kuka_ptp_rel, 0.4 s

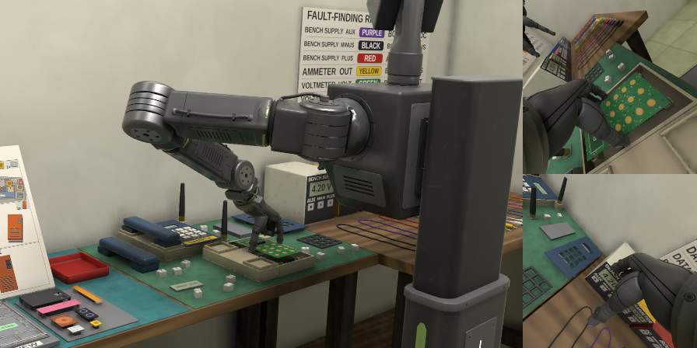R joints 97 86 -100 136 62 -60 48, 427 -280 167, 0 0 -100, 98 17 0, 81, tips 13 -10 103, 18 89 104, 3 90 105, -11 90 102, -24 88 86. L joints 96 40 -127 124 81 -24 -10, 352 46 36, 0 0 -100, 2 100 0, 49, tips 13 3 105, 13 -81 105, 5 -37 55, -8 -35 49, -18 -35 44. Torso joints 697. Base. Camera -717 1120 526, 70 -68 -21, -69 -72 5

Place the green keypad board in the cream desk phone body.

R: PTP_REL {A1 0.01, A2 -0.07, A3 0.01, A4 0.00, A5 -0.02, A6 -0.05, A7 0.06}
L: PTP_REL {A1 -1.11, A2 -0.12, A3 -0.19, A4 -0.27, A5 -2.81, A6 -0.16, A7 1.77}
L: GRIP(34.1)
L: SET_thumb({thumb_x 0.0, thumb_y -1.1, thumb_z 0.0})
L: SET_index({index_x -0.4, index_y 1.1, index_z 0.0})
L: SET_middle({middle_x 0.0, middle_y -0.6, middle_z -1.1})
L: SET_ring({ring_x 0.1, ring_y -0.9, ring_z -0.9})
